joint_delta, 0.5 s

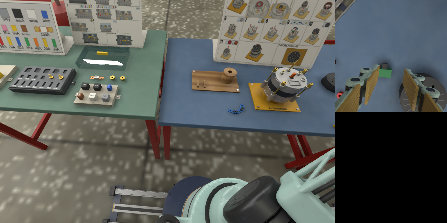R joints 52 43 85 0 52 2, 567 -684 900, -1 2 -100, 81 59 1, 53. Torso joints 28. Base. Camera 49 214 1443, 53 3 -85, 7 -100 0

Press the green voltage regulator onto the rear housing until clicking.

R508523494493471479500 B500500500
